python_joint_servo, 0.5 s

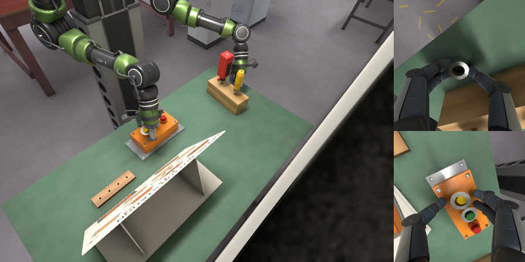R joints -13 -21 113 -20 -72 -148, 326 -196 934, -25 -4 -97, -92 32 23, 49, tips 0 -34 146, 12 33 147, -12 33 147. L joints 28 -16 96 40 -68 102, 371 305 871, 0 0 -100, 79 -62 0, 28, tips 0 23 145, 12 -22 145, -12 -22 145. Torso joints 816. Base. Camera 777 -469 1604, -38 48 -79, 73 68 6
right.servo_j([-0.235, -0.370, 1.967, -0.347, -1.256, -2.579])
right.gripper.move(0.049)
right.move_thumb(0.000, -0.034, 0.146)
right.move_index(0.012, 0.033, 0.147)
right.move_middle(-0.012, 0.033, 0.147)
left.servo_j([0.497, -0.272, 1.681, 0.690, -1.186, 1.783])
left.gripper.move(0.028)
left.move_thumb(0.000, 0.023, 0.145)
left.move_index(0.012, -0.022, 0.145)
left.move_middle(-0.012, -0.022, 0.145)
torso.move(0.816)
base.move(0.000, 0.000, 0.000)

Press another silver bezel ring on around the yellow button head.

right.servo_j([-0.233, -0.370, 1.967, -0.346, -1.255, -2.581])
right.gripper.move(0.015)
right.move_thumb(0.000, -0.008, 0.139)
right.move_index(0.012, 0.012, 0.143)
right.move_middle(-0.012, 0.012, 0.143)
left.gripper.move(0.013)
left.move_thumb(0.000, -0.010, 0.128)
left.move_index(0.012, 0.006, 0.133)
left.move_middle(-0.012, 0.007, 0.132)
